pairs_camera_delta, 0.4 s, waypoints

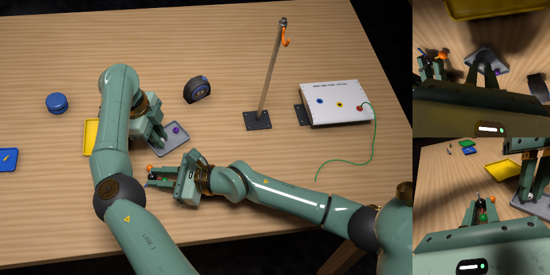R -122 95 1055, -91 0 42, 20 -88 43, 21. L -114 4 1111, 36 58 73, 25 -81 52, 16. Camera 962, 6 -55 -83

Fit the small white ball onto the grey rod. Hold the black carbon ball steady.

R: position x=+11 y=-10 z=-15 rotation rx=-2.2 ry=-0.5 rz=+0.8 grip=-21 | L: position x=+4 y=-19 z=-39 rotation rx=+11.4 ry=+8.1 rz=+4.8 grip=-15
